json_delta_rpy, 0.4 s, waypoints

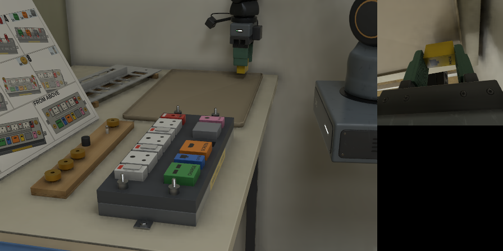R 353 -292 58, 0 0 -100, -22 -98 0, 44. Base. Camera 345 1098 381, 11 -93 -35, -99 -11 -1

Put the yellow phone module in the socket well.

{"arm": {"position": {"x": 6.5, "y": 51.1, "z": 54.6}, "rotation": {"roll": 0.1, "pitch": 0.5, "yaw": -3.8}, "grip": 0.36}}
